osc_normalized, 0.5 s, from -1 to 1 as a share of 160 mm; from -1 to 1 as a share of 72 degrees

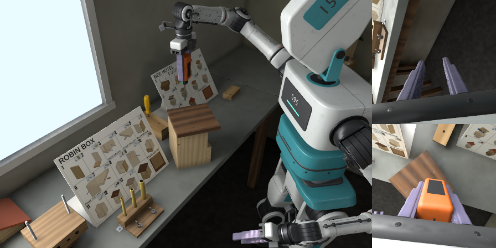R 480 -316 392, -1 0 -100, -58 -82 0, 42. L 345 204 -10, 68 -38 -62, -69 -8 -72, 40. Base. Camera 608 787 985, -9 -79 -61, -99 13 -1

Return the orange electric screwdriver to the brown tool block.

[0.278, -0.268, -0.087, 0.000, -0.006, -0.079, 0.50, 0.000, 0.000, 0.000, 0.000, 0.000, 0.000, 0.38, 0.000, 0.000, 0.000]
